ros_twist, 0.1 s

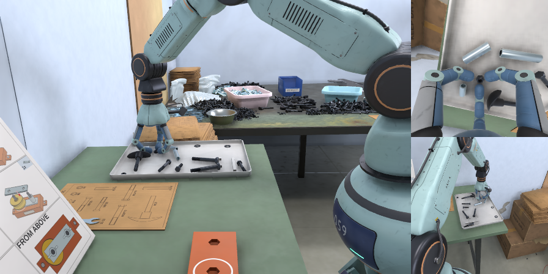R 416 -408 5, 0 0 -100, 31 95 0, 22, tips 0 -19 132, 16 9 132, -16 9 132. Base. Camera 416 561 351, -14 -94 -30, -99 16 -3

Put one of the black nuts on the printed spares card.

twist: {linear: {x: 0.000, y: 0.000, z: -0.005}, angular: {x: 0.00, y: 0.00, z: 0.00}}
gripper: {position: 0.022}
thumb: {thumb_x: 0.000, thumb_y: -0.005, thumb_z: 0.010}
index: {index_x: 0.015, index_y: 0.006, index_z: 0.011}
middle: {middle_x: -0.011, middle_y: 0.005, middle_z: 0.011}
cmd_vel: {linear: {x: 0.000, y: 0.000}, angular: {z: 0.00}}
